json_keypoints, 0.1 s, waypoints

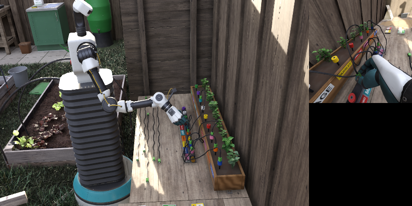R 554 -505 80, 69 3 -72, 3 -100 -1, 0, tips 16 37 124, 16 59 124, 7 45 62, -10 43 56, -22 42 51. Base. Camera 118 -2049 1066, 14 87 -47, 98 -19 -6
{"arm": {"points": [471.4, -509.1, 167.2, 553.8, -495.4, 80.5, 554.5, -515.4, 80.3], "thumb": [16.2, 37.0, 123.7], "index": [16.0, 58.8, 124.4], "middle": [6.7, 44.9, 62.5], "ring": [-10.0, 43.0, 55.8], "little": [-22.0, 42.1, 50.5]}, "base": [0.0, 0.0, 0.000]}

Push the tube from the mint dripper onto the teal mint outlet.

{"arm": {"points": [471.3, -505.9, 157.2, 553.8, -495.4, 70.1, 554.5, -515.4, 70.7], "thumb": [17.1, 61.9, 112.8], "index": [20.5, 35.1, 113.6], "middle": [6.7, 45.0, 62.4], "ring": [-10.5, 41.5, 56.4], "little": [-21.3, 41.2, 51.1]}, "base": [-0.1, -0.2, 0.000]}
